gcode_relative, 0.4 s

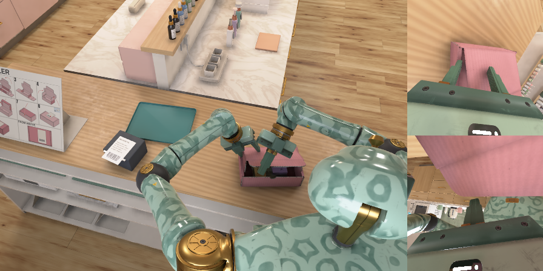R 417 57 178, -62 46 -63, -34 -89 -31, 0. L 559 74 94, 9 -49 -86, -7 -87 49, 58. Base. Camera -132 233 1007, 64 0 -76, -1 -100 -2

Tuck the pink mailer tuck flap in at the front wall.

T1 G91 G1 X8.1 Y-0.3 Z-11.8 A-0.3 B0.3 C0.0 S0.0
T2 G91 G1 X0.4 Y-0.7 Z-2.4 A0.0 B0.0 C0.0 S60.4
